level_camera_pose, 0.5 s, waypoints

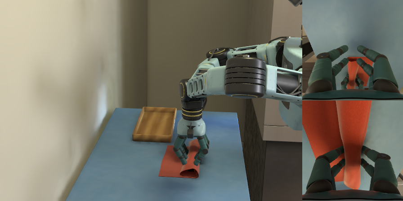R 151 727 1611, 4 100 0, 99 -4 -16, 29, tips 19 -22 131, 19 23 132, -19 24 132, -19 -23 132. L 123 648 1407, 0 100 0, -99 0 13, 20, tips 18 18 131, 19 -18 131, -19 -18 131, -19 18 131. Base. Camera 754, 0 31 95, 100 0 0
R538682653504600500599496484029t500500500i500500500m500500500r500500500 L531662602500600500401500513020t500500500i500500500m500500500r500500500 B500500500

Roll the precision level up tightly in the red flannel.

R544681652565576492575435490014t500525489i500464482m500464482r500535483
